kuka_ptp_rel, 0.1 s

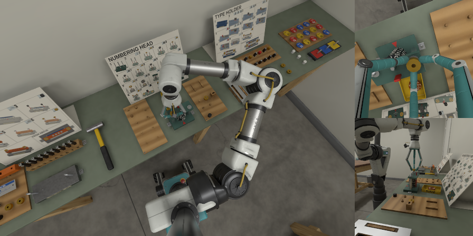R joints 121 44 -92 111 -69 97 -161, 436 -109 141, 0 0 -100, 66 75 0, 24, tips 0 -18 199, 16 9 199, -17 9 199. Torso joints 250. Camera 143 -27 868, 34 -12 -93, -35 -94 0

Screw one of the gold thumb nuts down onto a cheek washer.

PTP_REL {A1 -0.27, A2 0.03, A3 -0.08, A4 0.20, A5 -0.26, A6 -0.23, A7 0.10}
GRIP(8.9)
